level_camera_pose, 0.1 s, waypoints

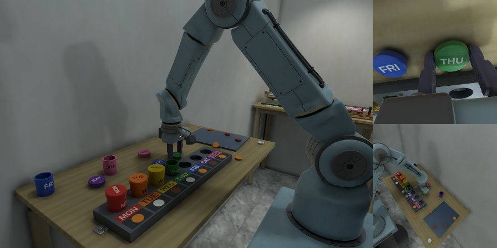R -41 325 718, 0 100 1, 57 -1 82, 42. Base. Camera 343, 1 28 96, 100 -3 0
R490581429500600501557499582042 B500500500

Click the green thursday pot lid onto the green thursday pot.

R490576427500600501557499582032 B500499500
